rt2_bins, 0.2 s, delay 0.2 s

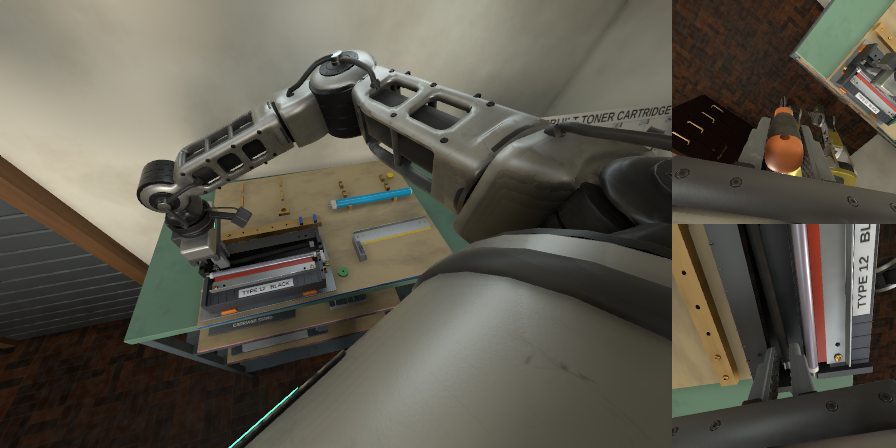R 448 -3 70, 0 -1 -100, -94 34 -1, 14. L 336 249 370, 0 0 -100, 0 -100 0, 33. Base. Head -38 51. Camera 100 -46 500, 50 -38 -78, -61 -79 0

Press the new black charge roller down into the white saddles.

0 128 127 125 128 128 128 223 128 128 128 128 128 128 254 128 128 128 128 128
